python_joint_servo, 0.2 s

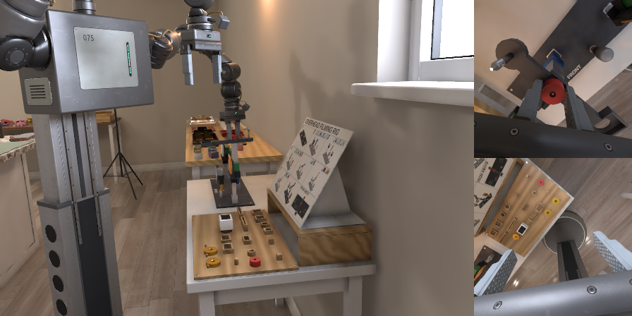R joints 143 -11 -131 99 -30 44 -155, 456 28 508, 0 0 -100, 0 -100 0, 110. L joints 47 116 -97 110 -41 2 -119, 115 677 249, 0 2 -100, -39 -92 -2, 31. Torso joints 901. Base. Camera 1091 -810 512, -53 82 -20, 84 54 -4
right.servo_j([2.493, -0.186, -2.286, 1.730, -0.522, 0.765, -2.712])
right.gripper.move(0.110)
left.servo_j([0.821, 2.027, -1.684, 1.916, -0.713, 0.034, -2.076])
left.gripper.move(0.031)
torso.move(0.901)
base.move(0.000, 0.000, 0.000)

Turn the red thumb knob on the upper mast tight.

right.servo_j([2.492, -0.186, -2.286, 1.731, -0.521, 0.764, -2.712])
left.servo_j([0.762, 2.022, -1.665, 1.915, -0.672, 0.041, -2.554])
left.gripper.move(0.026)
